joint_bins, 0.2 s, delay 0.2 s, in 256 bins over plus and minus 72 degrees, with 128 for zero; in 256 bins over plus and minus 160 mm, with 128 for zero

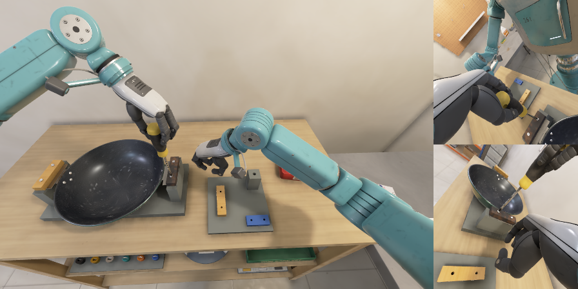R joints 54 20 -53 106 51 -79 3, 457 0 142, 0 0 -100, 49 87 0, 6, tips 17 32 106, 18 63 108, 6 43 75. L joints 89 37 -65 91 114 -89 -53, 453 118 295, 0 0 -100, 34 94 0, 22, tips 16 -26 124, 24 -65 126, 6 -63 125. Torso joints 320. Base. Head -3 46. Camera 144 -4 577, 70 -4 -72, -5 -100 0

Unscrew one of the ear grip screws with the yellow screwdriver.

128 128 128 128 128 128 128 16 128 128 128 128 128 128 128 128 128 134 135 121 146 104 138 181 20 128 130 130 128 127 128 128 127 128 128 128 128 128 128 128
